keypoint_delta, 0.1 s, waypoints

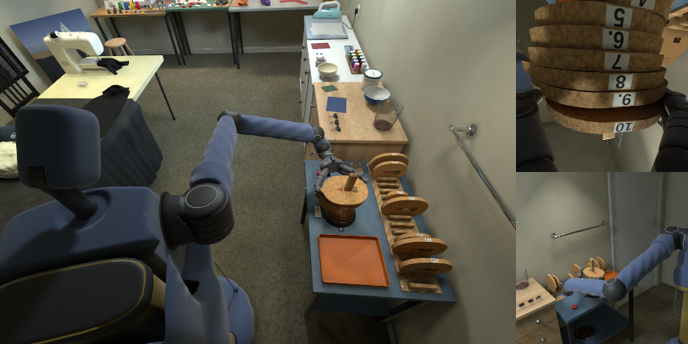R 325 875 622, 12 -5 -99, 99 -1 12, 152, tips 0 -108 166, 15 101 171, -15 108 167. Base. Camera 1060, -4 77 64, 100 5 0

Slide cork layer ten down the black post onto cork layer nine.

R500500504501499499500500500t500492493i500511492m500508493 B500500500
